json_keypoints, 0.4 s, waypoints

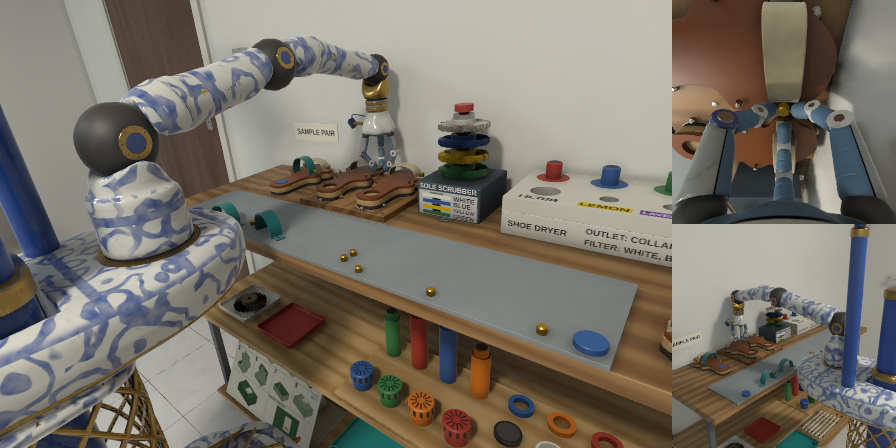R 712 7 66, 0 -1 -100, 87 -49 0, 20, tips 0 -19 146, 16 9 146, -15 9 145. Base. Camera -159 -640 370, 66 64 -40, 66 -74 -10
{"arm": {"points": [712.3, 7.6, 186.2, 694.9, 16.9, 66.1, 729.9, -3.0, 66.2], "thumb": [0.0, -18.7, 146.2], "index": [15.7, 9.3, 145.9], "middle": [-15.0, 8.9, 145.5]}, "base": [0.0, 0.0, 0.000]}

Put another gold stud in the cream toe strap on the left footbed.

{"arm": {"points": [712.4, 8.0, 195.0, 697.5, 15.9, 75.0, 727.7, -1.3, 75.1], "thumb": [0.0, -15.5, 146.2], "index": [13.3, 7.2, 146.9], "middle": [-13.5, 7.2, 146.7]}}
